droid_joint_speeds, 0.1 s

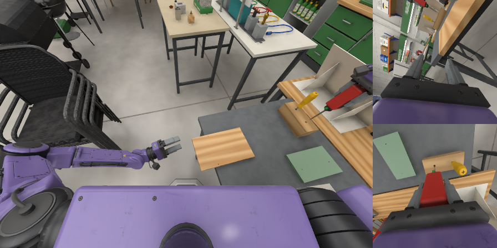R joints 157 74 24 70 63 115 -153, 451 -634 256, 1 -4 -100, 98 19 0, 46. L joints 62 60 57 120 -125 44 74, 347 42 37, 40 -92 -3, -27 -9 -96, 55. Torso joints 797. Base. Head 0 60. Camera 117 -1 636, 50 0 -87, 0 -100 0

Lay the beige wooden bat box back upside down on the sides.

[0.02, 0.01, -0.01, 0.01, -0.01, 0.01, 0.00, 0.62, -0.27, -0.43, 0.05, -0.19, -0.09, 0.02, -0.69, 0.41, 0.000, 0.000, 0.000, 0.00, 0.00, 0.00]
